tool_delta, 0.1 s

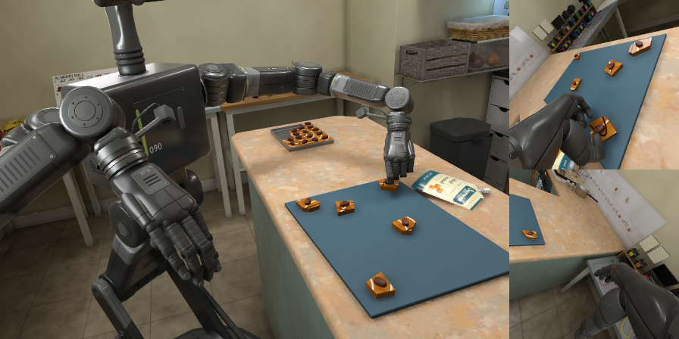R -137 326 446, 0 100 0, 79 0 -61, 96, tips 15 -12 123, 21 106 124, 4 106 125, -13 107 122, -28 104 102. L 326 516 956, 0 100 0, 30 0 95, 18, tips 17 -24 106, 17 -70 108, 6 -44 74, -10 -40 66, -21 -40 59. Base. Camera 1458, -4 42 91, 99 10 0

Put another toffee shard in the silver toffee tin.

R500500500500500500500 L500500500500500500501t500501500m500500500r500500500l500500500 B500500500
